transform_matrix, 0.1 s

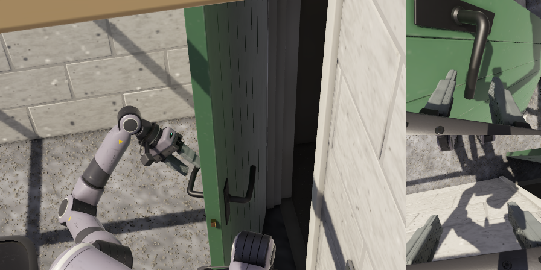R 341 16 1230, 0 0 -100, 0 100 0, 94. L 269 564 1033, 66 -26 -71, -66 24 -71, 47. Camera 238 -598 2405, 4 68 -73, 99 -13 -7
right matrix: -1.000 -0.001 0.000 0.341 -0.001 1.000 0.001 0.016 0.000 0.001 -1.000 1.230; gripper: 0.094
left matrix: -0.355 -0.663 0.659 0.269 -0.935 0.242 -0.260 0.564 0.013 -0.709 -0.706 1.033; gripper: 0.047

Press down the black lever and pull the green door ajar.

left matrix: -0.356 -0.664 0.658 0.267 -0.934 0.243 -0.261 0.608 0.013 -0.708 -0.706 1.030; gripper: 0.087
